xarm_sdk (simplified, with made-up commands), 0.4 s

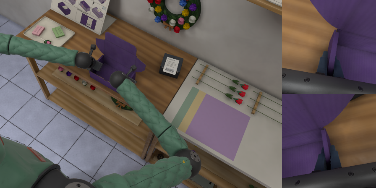R 790 -43 843, 62 -3 -79, -5 -100 0, 9. L 799 177 829, 60 -3 -80, -5 -100 0, 9. Base. Camera 83 -366 1987, 49 17 -85, 47 -88 10
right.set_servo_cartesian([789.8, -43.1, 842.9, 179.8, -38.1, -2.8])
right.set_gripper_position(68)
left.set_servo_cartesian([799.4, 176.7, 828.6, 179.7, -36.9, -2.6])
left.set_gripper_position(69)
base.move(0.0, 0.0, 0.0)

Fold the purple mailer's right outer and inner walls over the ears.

right.set_servo_cartesian([788.7, -42.6, 824.7, 179.8, -37.8, -2.7])
right.set_gripper_position(70)
left.set_servo_cartesian([800.0, 176.2, 828.5, 179.6, -38.0, -2.6])
left.set_gripper_position(0)
